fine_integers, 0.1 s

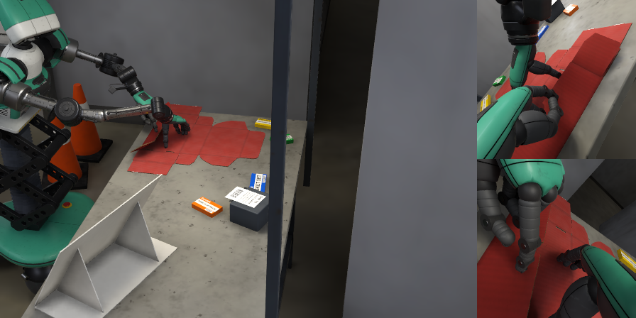R 691 -37 795, 4 2 -100, 24 97 3, 96, tips 14 -12 123, 21 106 124, 4 107 126, -13 107 122, -28 104 102. L 575 4 823, 7 -3 -100, -87 48 -8, 0, tips 33 -78 94, 29 -107 122, 5 -40 64, -10 -38 59, -22 -38 54. Base. Camera 1364 -2209 2071, -16 84 -52, 98 18 0
69077,-3656,79489,3829,30826,455,9600,1444,-1168,12265,2115,10572,12422,369,10686,12562,-1270,10665,12167,-2820,10434,10205,57481,355,82284,-15709,26639,-990,0,3275,-7778,9447,2857,-10688,12225,534,-4013,6366,-963,-3752,5895,-2181,-3762,5426,0,0,0

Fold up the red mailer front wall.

69036,-3657,76840,3890,31171,-16,9600,2043,-869,12264,2110,10617,12427,515,10939,12674,-1265,10681,12163,-2821,10476,10270,58292,571,80757,-16070,26696,-293,13,3274,-7775,9443,2657,-12690,11272,528,-4045,6420,-951,-3776,5963,-2166,-3763,5415,-4,0,1
